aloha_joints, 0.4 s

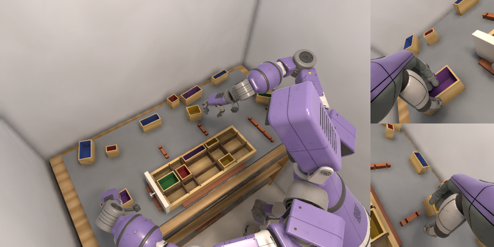R joints 148 64 -114 126 67 -68 67, 496 -217 184, 0 0 -100, 100 0 0, 42, tips 12 23 124, 21 79 125, 4 80 125, -10 40 66. L joints 115 46 -87 52 109 -58 -37, 673 322 115, -1 0 -100, -81 59 0, 22, tips 15 -26 125, 24 -63 126, 6 -63 126, -10 -40 66. Torso joints 393. Base. Camera 298 485 1104, 26 -52 -81, -90 -44 0
[2.009, 0.808, -1.513, 0.914, 1.900, -1.007, -0.638, 0.23, 0.015, -0.026, 0.125, 0.024, -0.063, 0.126, 0.006, -0.063, 0.126, -0.010, -0.040, 0.066, 2.578, 1.123, -1.987, 2.203, 1.173, -1.184, 1.175, 0.44, 0.012, 0.023, 0.124, 0.021, 0.079, 0.125, 0.004, 0.080, 0.125, -0.010, 0.040, 0.066, 0.393, 0.000, 0.000, 0.000]

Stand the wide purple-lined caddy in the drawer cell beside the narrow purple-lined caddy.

[1.989, 0.768, -1.493, 0.824, 1.921, -1.020, -0.719, 0.08, 0.016, -0.038, 0.122, 0.023, -0.057, 0.124, 0.006, -0.057, 0.124, -0.010, -0.040, 0.064, 2.579, 1.124, -1.986, 2.203, 1.174, -1.183, 1.174, 0.44, 0.012, 0.023, 0.124, 0.022, 0.079, 0.125, 0.004, 0.080, 0.125, -0.010, 0.040, 0.067, 0.393, 0.000, 0.000, 0.000]
